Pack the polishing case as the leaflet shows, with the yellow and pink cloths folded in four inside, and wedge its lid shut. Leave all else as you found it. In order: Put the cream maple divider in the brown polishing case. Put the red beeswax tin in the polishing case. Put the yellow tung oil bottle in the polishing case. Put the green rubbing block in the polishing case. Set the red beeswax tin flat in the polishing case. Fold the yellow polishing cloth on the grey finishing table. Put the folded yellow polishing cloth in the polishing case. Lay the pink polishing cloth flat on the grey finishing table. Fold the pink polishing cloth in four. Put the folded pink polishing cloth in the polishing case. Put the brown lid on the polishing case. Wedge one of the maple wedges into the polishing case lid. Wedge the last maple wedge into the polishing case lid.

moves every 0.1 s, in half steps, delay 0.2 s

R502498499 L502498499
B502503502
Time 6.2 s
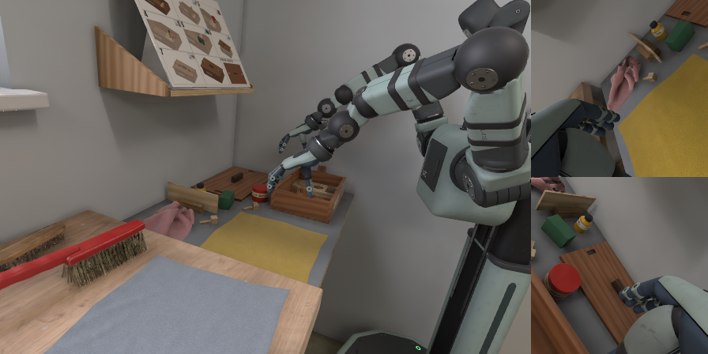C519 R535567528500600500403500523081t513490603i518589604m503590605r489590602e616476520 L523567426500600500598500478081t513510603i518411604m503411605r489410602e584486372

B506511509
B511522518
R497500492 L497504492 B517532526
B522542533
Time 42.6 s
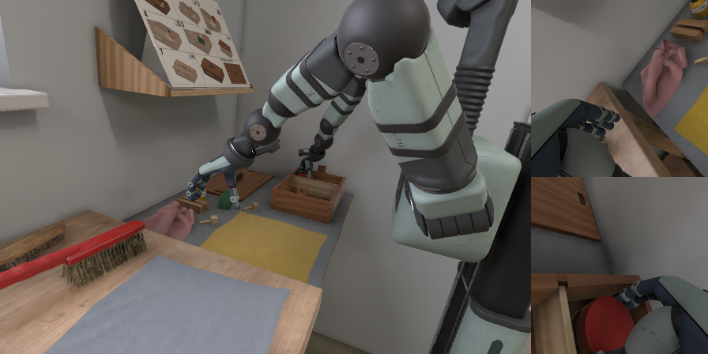C519 R553597552499600499479501598059t512506604i520577606m506577605r492537547e580490497 L480567402500600500592499462081t513510603i518411604m503411605r489410602e531486338

R503506499t504548484i498476498m499474494
Rt505548483
R501498498t505548484i498477498
Rt504545485i499478498m500475495r500501499
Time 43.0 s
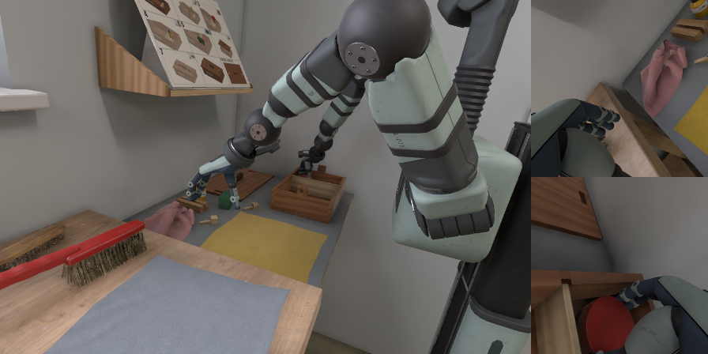C519 R552598552498600499479501598057t512507604i519576606m505576605r492536548e579491497 L480567402500600500592500462081t513510603i518411604m503411605r489410602e531486338

Rt504545485
hold
hold
hold
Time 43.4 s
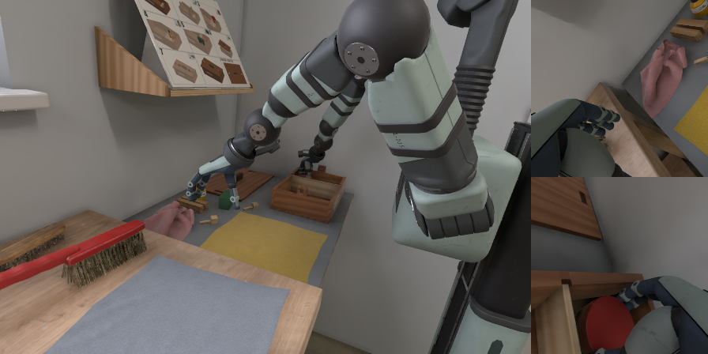C519 R552598552499600499479501598056t512507605i520576606m505576605r492537547e579491497 L480567402500600500592499462081t513510603i518411604m503411605r489410602e531486338

R503500499t503538490i498482499m500480496
Rt501515499i499493501m500492500
Rt500499500i500501500m500500501
Rm500501500
hold
Rt500500499i500501500m500501500
Rt500502500m500499500r500498506
Rt500508500i500497500m500496500r500497508
R501494498t501514500i499493500m500493499r500498505
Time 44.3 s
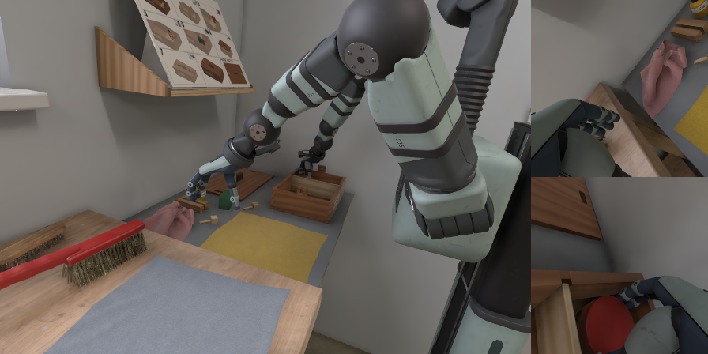C519 R552598552499600499479501598062t512504604i520578605m505579605r492537547e579491497 L480567402500600500592499462081t513510603i518411604m503411605r489410602e531486338

R501468498t501519499i499490500m500490499r500500499
R495436497t501515499i499493500m500492499r500500498
R465430481498494504500t500512500i500494501m500494500r500500498
R428442460496488509500t500509500i500496501m500495500r500500498
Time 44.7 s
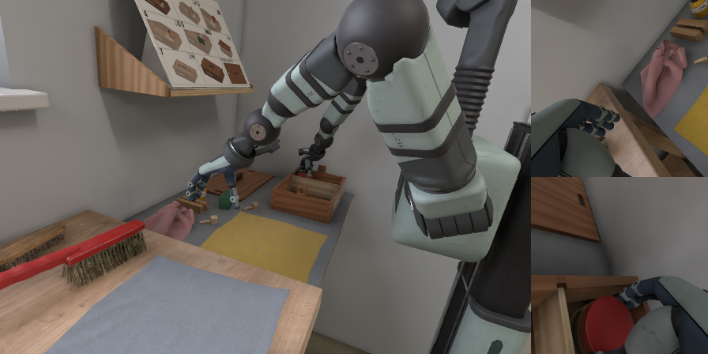C519 R552592552499600499479501598058t513506605i520577605m505577605r492534551e582487494 L480567403500600499592499462081t513510603i518411604m503411605r489410602e531486338

R400468449495484511500t500507500i500497500m500497500
R389488445494482513500t501503500i500501500r500501498
R387502445492482512500t500491500i500502499m500501500r500499505
R389502444492482512500t500491500r500499505
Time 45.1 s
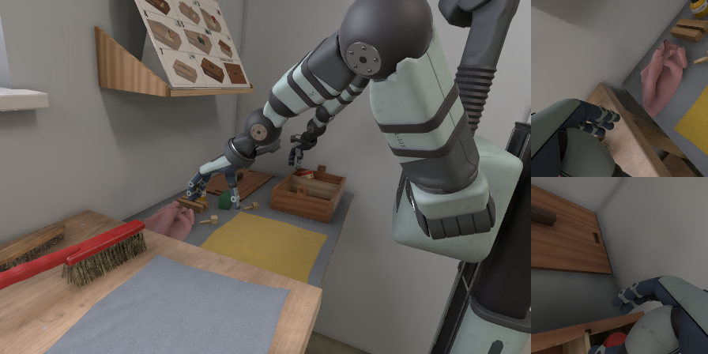C519 R533584543492600495469503595049t513513605i520574606m505574605r492534549e580485488 L480567402500600500592499462081t513510603i518411604m503411605r489410602e531486338

R391500444494480513500
R394500444494480513500r500500503
R389500444494482513500
R389500444494482513500
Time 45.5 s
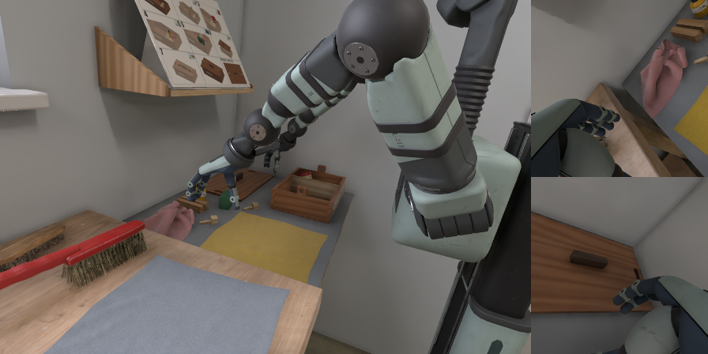C519 R509585531485598488456504590058t512504605i520575605m505575605r492533554e572489486 L480567402500600500592499462081t513510603i518411604m503411605r489410602e531486338

R391500444494482513500
R391500444494482513500
R391502444494482513500
R391504444494482513500
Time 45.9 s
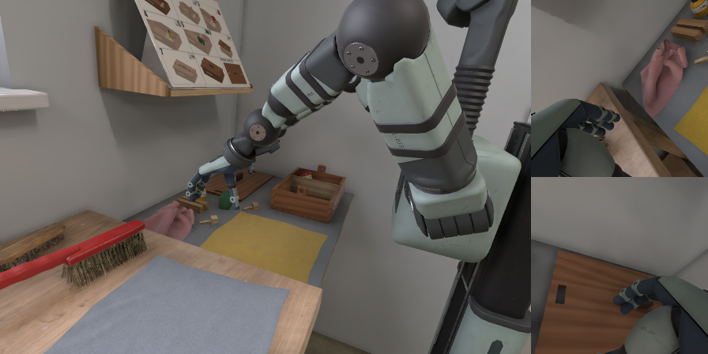C519 R485585519478596481444503583059t512504605i520575605m505575605r492533556e563498484 L480567402500600500592499462081t513510603i518411604m503411605r489410602e531486338

R393510445494482513500
R399516448494482513500
R417518456497484512500
R440512467498490510500
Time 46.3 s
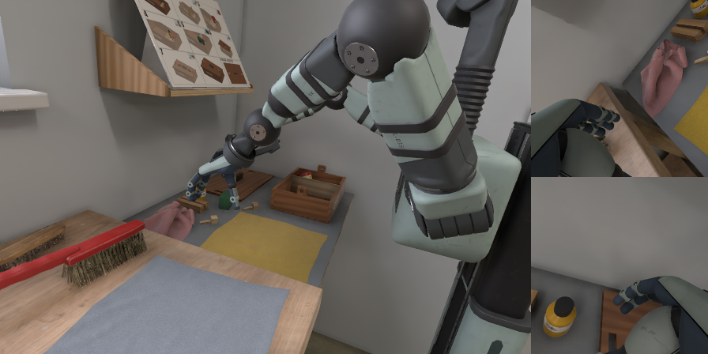C519 R461587508474593474433502575059t512504605i520575605m505575605r492533556e554513482 L480567402500600500592499462081t513510603i518411604m503411605r489410602e531486338

R470504484497494505500
R492500494499498502500
hold
R504498500
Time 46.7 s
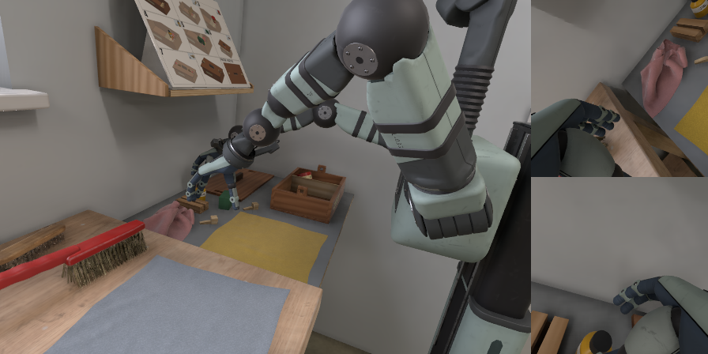C519 R452589503472591471430501571059t512504605i520575605m505575605r492533556e550522481 L480568402501600500592499462081t513510603i518411604m503411605r489410602e531486338

Rt500501500i500497500m500499500
R504506502t500504500i500494500m500495500
R506514501i500494500
R508522502499500502500t500504500i500494500m500495500
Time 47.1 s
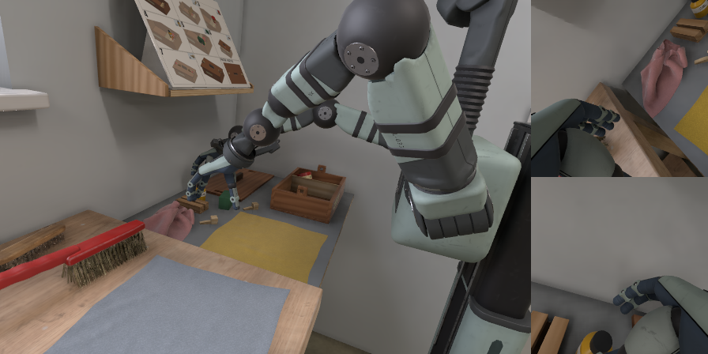C519 R452589503471591471430500571057t512504605i520574605m505575605r492533556e550523481 L480567402500600500592499462081t513510603i518411604m503411605r489410602e531486338

R506524501t500504500i500496500m500495500
R504524500t500504500
R503520499t500504500
R504518500t500508499i500496500m500496499r500500499
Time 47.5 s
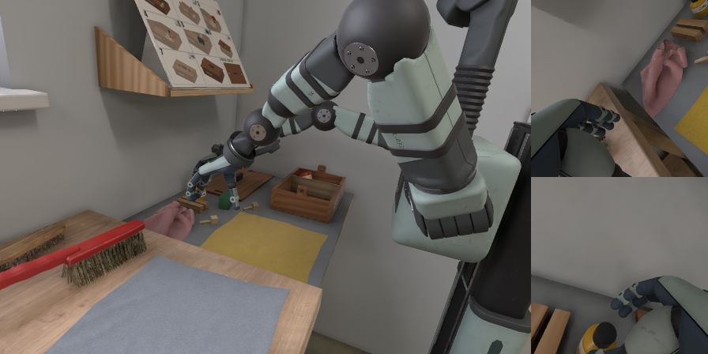C519 R453594504471591471430500571046t513509605i520567605m505568605r492533556e550525481 L480567402500600500592499462081t513510603i518411604m503411605r489410602e531486338

R504514500t500500499i500499500m500499500r500501500
R504508500t500503500i500498500m500498500
Rt500498500i500502500m500501500
Rm500501500
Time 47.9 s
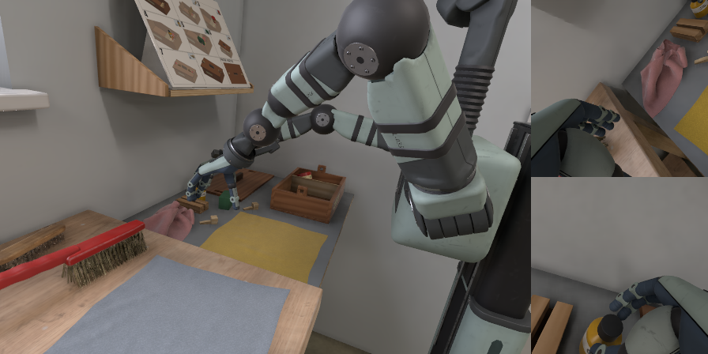C519 R453598504471591471430500571039t513514604i520565605m505565605r492534555e550527482 L480567402500600500592499462081t513510603i518411604m503411605r489410602e531486338

Rr500499500
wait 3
R506498501
hold
hold
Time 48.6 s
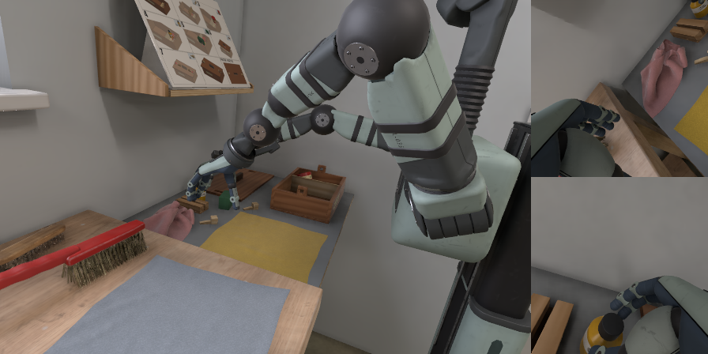C519 R453598504471591471430500571041t513513604i520566605m505566605r492533556e550528482 L480567402500600500592499462081t513510603i518411604m503411605r489410602e531486338

hold
Rt500503500i500497500m500497500
Rt500507500i500494500m500494500
Rt500510500i500490500m500491500
Rt500511500i500489500m500489500
Rt500502500i500498500m500499500
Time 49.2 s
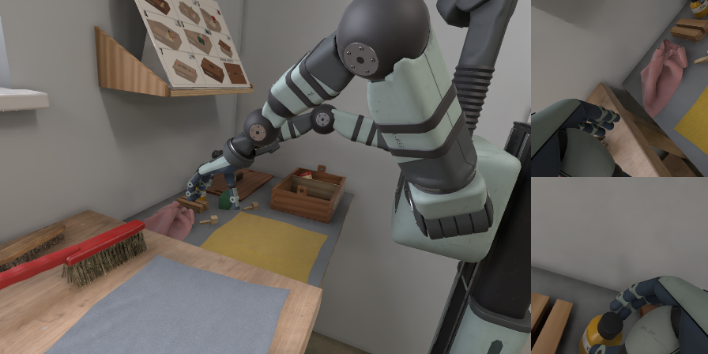C519 R453598504471591471430500571034t513516604i520563605m505562605r492533556e550527482 L480567402500600500592499462081t513510603i518411604m503411605r489410602e531486338

Rt501512497i499494499m500494498r500501498
Rt501509498i499498499m500497498r500500498
Rt501510498i499495499m500494499r500500498
R504484500t501510498i500495499m500494499r500500498
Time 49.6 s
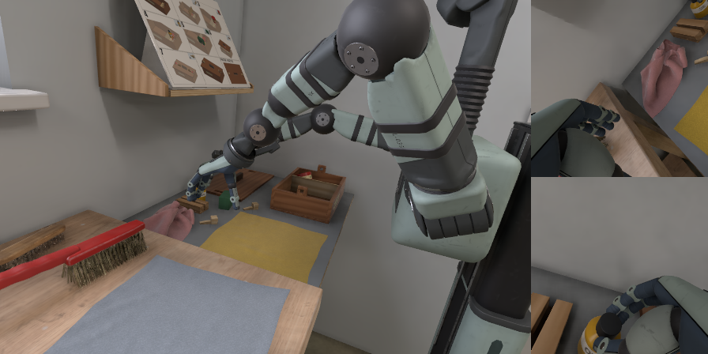C519 R453598504471591471430500571020t513523604i520556605m505557605r492534555e550527482 L480567402500600500592499462081t513510603i518411604m503411605r489410602e531486338

R504454500t501511497i500494498m500493498
R514432507502504501500t501512496i499492498m500494498
R541432517502510501500t501514496i499491498m500493498r500501499
R568446525500514500500
